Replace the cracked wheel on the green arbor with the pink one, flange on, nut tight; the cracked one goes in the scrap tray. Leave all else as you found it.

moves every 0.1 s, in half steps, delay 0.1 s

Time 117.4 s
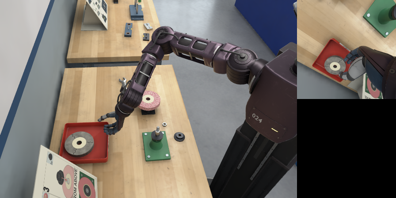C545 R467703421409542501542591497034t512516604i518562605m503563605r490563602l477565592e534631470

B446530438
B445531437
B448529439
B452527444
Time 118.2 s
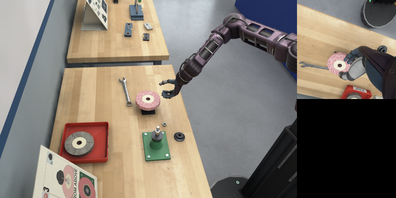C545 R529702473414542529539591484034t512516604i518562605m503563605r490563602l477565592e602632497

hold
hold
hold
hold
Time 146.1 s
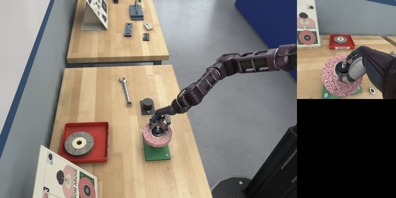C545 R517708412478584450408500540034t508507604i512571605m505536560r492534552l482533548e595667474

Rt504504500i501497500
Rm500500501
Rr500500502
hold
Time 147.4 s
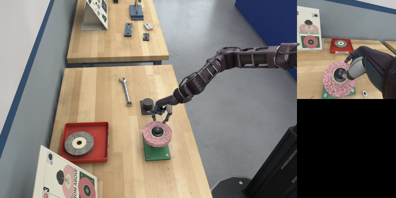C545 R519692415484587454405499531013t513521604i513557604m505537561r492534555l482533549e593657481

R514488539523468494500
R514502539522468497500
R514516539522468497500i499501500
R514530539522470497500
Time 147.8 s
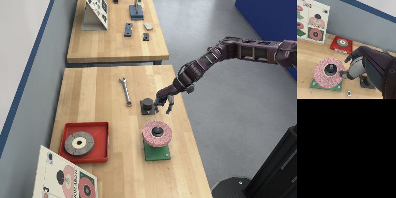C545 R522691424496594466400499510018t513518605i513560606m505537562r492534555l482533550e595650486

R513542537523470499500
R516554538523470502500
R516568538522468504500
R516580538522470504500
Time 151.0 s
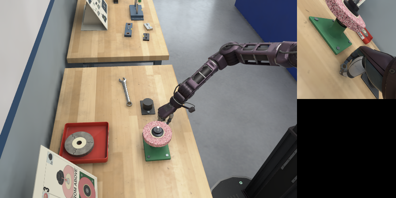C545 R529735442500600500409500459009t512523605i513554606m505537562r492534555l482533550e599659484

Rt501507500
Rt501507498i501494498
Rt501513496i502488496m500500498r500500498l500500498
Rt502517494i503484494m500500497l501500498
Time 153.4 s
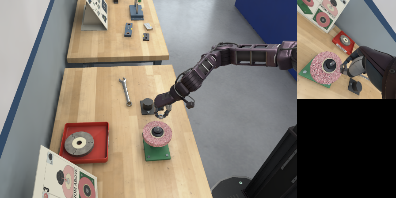C545 R519694415500600500400500501006t513526605i513552606m505538553r492535547l482534543e583653470

R494532473501512502500e481496472
R497522485501508502500e490498485
R500512493e497500495
hold
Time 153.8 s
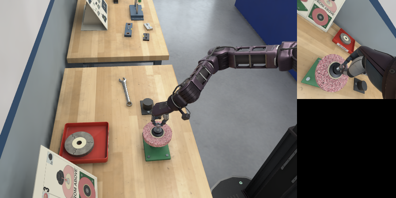C545 R517699411500600500400500507006t513526605i513552606m505538553r492535547l482534543e580653466

hold
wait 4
R503502498
R503508498500498500500
R503510498
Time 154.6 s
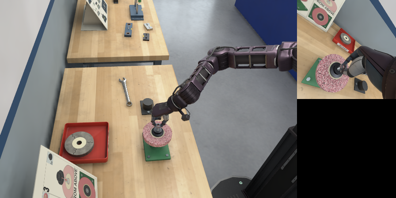C545 R518700411500600500400500507006t513526605i513552606m505538553r492535547l482534543e580653466

R502508499
R502504499
hold
hold
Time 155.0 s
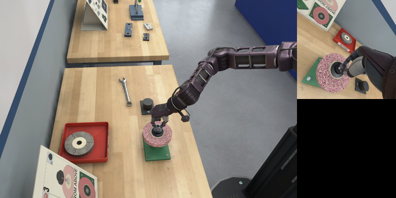C545 R518701411500600500400500506006t513526605i513552606m505538553r492535547l482534543e580654465

R503498498
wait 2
R502504499
R502508499t502513497i502487496r500501500
Rt501504499i501495499
R503502498t500499500i500501500r500499500
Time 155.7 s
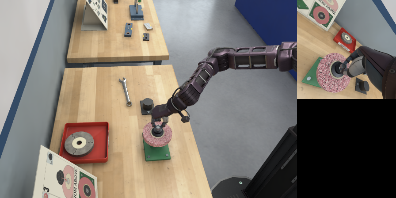C545 R517702411500600500400500506007t513526605i514552606m505538553r492535547l482534543e580654465

Rt500497500i499503500r500499500
Rt500496500i499505500
Rt500494499i499506499m500499504r500500503l500499502
Rt500497499i500504499m500499503l500499504
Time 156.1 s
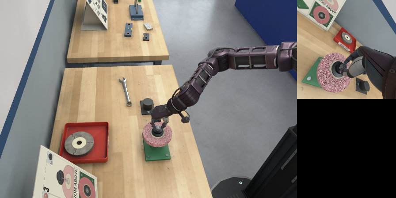C545 R518703411500600500400500506013t513522605i513557606m505538553r492534548l482534543e580654465

Ri500501500m500500505r500500506
Rm500500505
Ri500499500m500500505r500500504l500500501
Rm500500502l500500501
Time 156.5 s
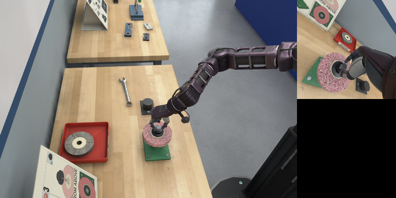C545 R518703411500600500400500506016t513520604i513559606m505537559r492534554l482533547e580654465

Rm500500502l500500501
Rl500500501
Rl501500502
Rm500500501
hold
R502500506
R503502519
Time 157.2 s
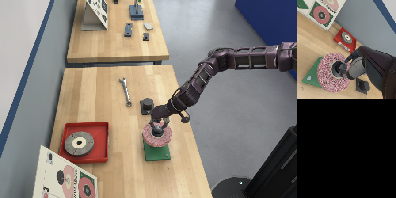C545 R518703411500600500400500506015t513520604i513559605m505537562r492534555l482533550e581654466

R498504523
R487502513
R482498491
R488498460
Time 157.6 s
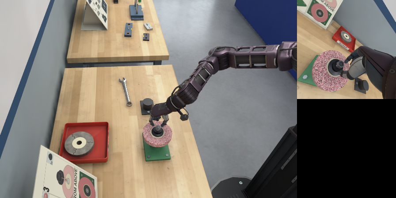C545 R516703414500600500400500506015t513520604i513559605m505537562r492534555l482533550e581654466

R507500454
R533498463498500501500t505503501
R541498496t505505500
R529500536t502502500
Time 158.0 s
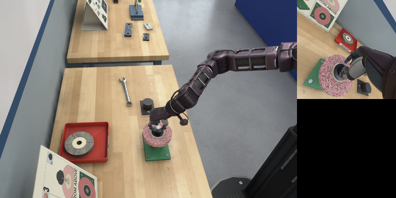C545 R519703408500600500400500506016t512519605i513559605m505537562r492534555l482533550e581656464

R500500546t500501500
R471500536t499499500
R466498499i499496499
R476498461i500499500
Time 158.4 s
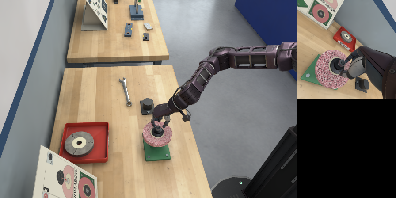C545 R517703415500600500400500507015t513520605i513559605m505537562r492534555l482533550e581655466

R504500452
R534498465t504503500e499502496
R542500498t505505500
R529500536t502502500
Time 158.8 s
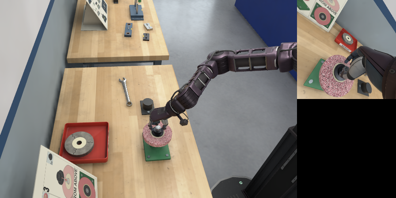C545 R519703407500600500400500506016t512519605i513559606m505537562r492534555l482533550e581655464

R500500546t500501500
R471500536t499500500
R464498500i499495499
R476498461i500499500
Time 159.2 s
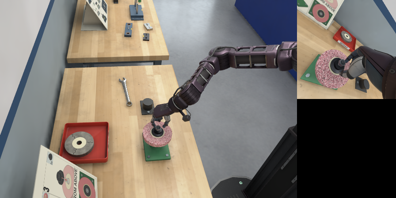C545 R517704415500600500400500507015t513520605i513559606m505537562r492534555l482533550e581654466

R505498451
R534498465t504502500
R540500499t506505500
R527500537t502502500
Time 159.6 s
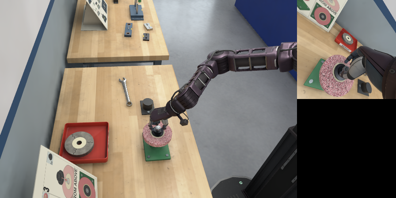C545 R519704408500600500400500506016t512519605i513559606m505537562r492534555l482533550e581656464

R501498545
R473500535t499500500i499495499
R463498499i499495499e484492480
R475498459i499499500
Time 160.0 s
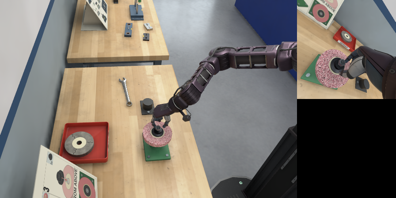C545 R517704415500600500400500507015t513520605i513559606m505537562r492534555l482533550e581655466

R504500452
R534498465
R540498499t505504500
R529500536
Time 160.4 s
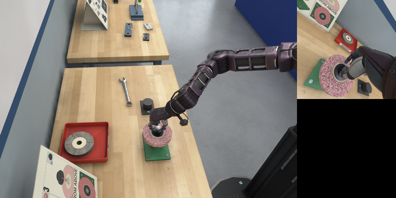C545 R519704408500600500400500506016t512519605i512559606m506537562r492534555l482533550e581656464

R500500546t501500500
R473500535i500495499
R466498499t499500500i500496499
R476498461
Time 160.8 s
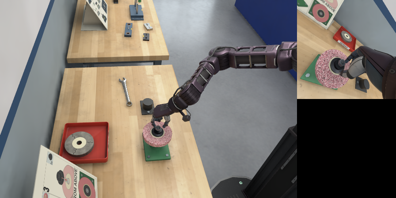C545 R517704415500600500400500507015t513520605i513559606m506537562r492534555l482533550e581655466

R504498452
R534498465
R540500499t505505499i500501500
R527500537t501502499
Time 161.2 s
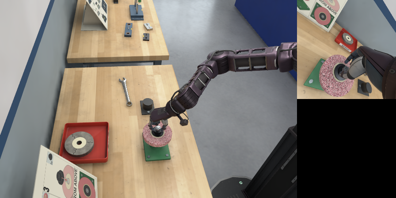C545 R519704408500600500400500506015t512519605i512558605m506537562r492534555l482533550e581656464

R500500546
R473500535t500499500i500495499e498486508
R465498512i500496500
hold
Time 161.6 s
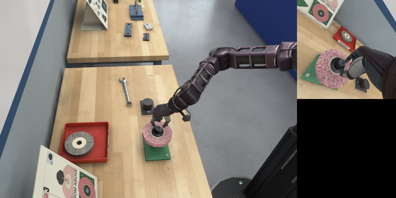C545 R517704415500600499400500507015t513520604i513559605m505537562r492534555l482533550e581654467

R494498494
hold
hold
R502498474
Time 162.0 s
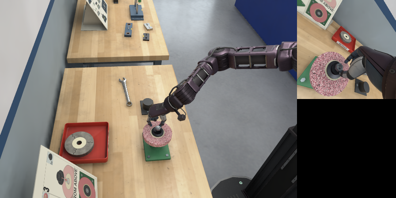C545 R515704414500600500400500506015t513520604i513558606m505537562r492534555l482533550e581654466

R504500452
R522500454
R540500478t505504500
R537500519
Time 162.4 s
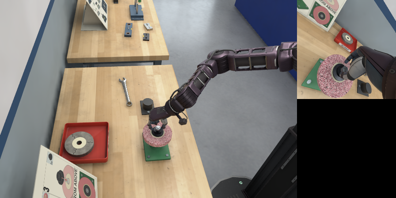C545 R517704408500600500400500506016t512519604i513558606m505537562r492534555l482533550e580656463

R516498545
R486500543
R466500521
R468498478
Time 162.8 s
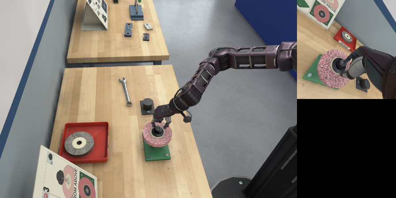C545 R518704414500600500400500506015t513520604i513559606m505537562r492534555l482533550e582655467

R486498451
R519498456t501500500
R540498478t505504500e504500509
R537500519
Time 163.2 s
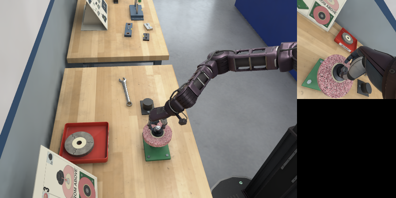C545 R517704408500600500400500506016t512519605i513558606m505537562r492534555l482533550e580656463

R517498546t500501500
R486500543
R466500521
R468498478
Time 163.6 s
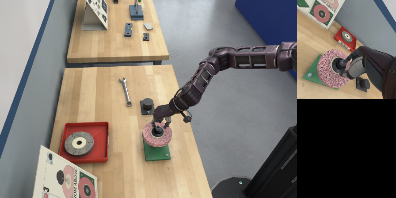C545 R518704414500600500400500506015t513520604i513559606m505537562r492534555l482533550e582655467

R486498451
R519498456
R540498478t506504500
R537500519
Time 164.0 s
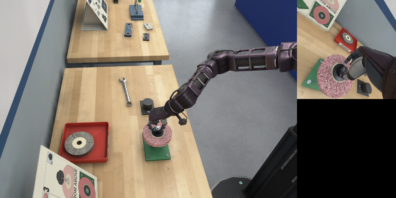C545 R517704408500600500400500506016t511519605i513558606m505537562r492534555l482533550e580656463

R517500546t501501500
R486500543
R466500521t499500500i499495499
R468498478e480496467
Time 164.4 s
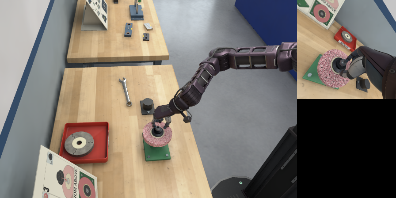C545 R518704414500600500400500507015t513520605i513559606m505537562r492534555l482533550e582655467

R488500450
R519498456
R540498480t506504500
R538500520
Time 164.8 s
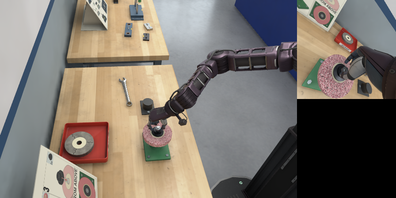C545 R517704408500600500400500506016t511519605i512558605m506537562r492534555l482533550e580656463

R517500546t501501500
R486500543
R466500521
R467498476
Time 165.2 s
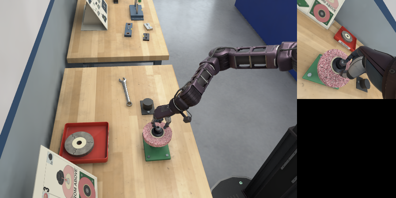C545 R518704415500600500400500506016t513520605i512559605m506537562r492534555l482533550e582655467

R488498450
R520498455
R541498479
R538500520
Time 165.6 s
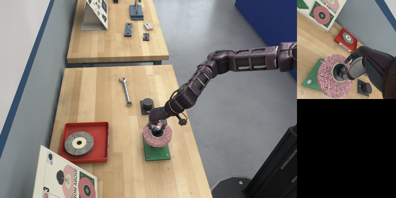C545 R518704408500600500400500506016t512519605i512559605m506537562r492534555l482533550e581656463

R516498545
R484500544e505484521
R466500521i500494499
R468496478
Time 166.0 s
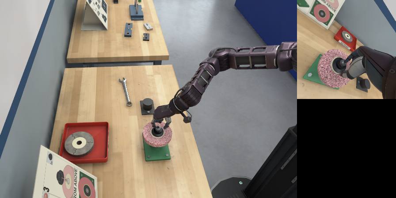C545 R518704415500600500400500506016t513520605i512559605m506537562r492534555l482533550e582654467

R488498450i500499500
R519498456i500501500
R541498475
R535500495
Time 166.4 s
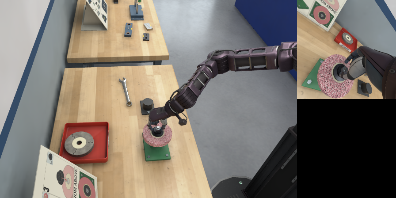C545 R517704408500600500400500506016t512519605i513559605m506537562r492534555l482533550e580656463

R517498500
hold
Ri500499500
hold
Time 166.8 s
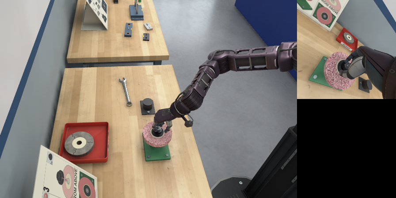C545 R520704408500600500400500506016t513520605i513560605m506537562r492534555l482533550e581656464

R503498512
R506498537
R492500546
R471500539
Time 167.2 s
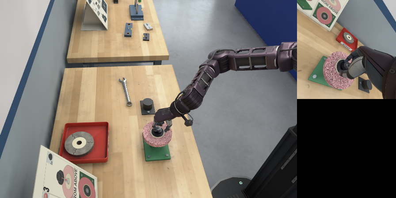C545 R520704411500600500400500506018t513520605i514564606m505537562r492534555l482533550e583655468

R465498502i499495500
R476498461i500499500
R504500449
R533498463e498502497
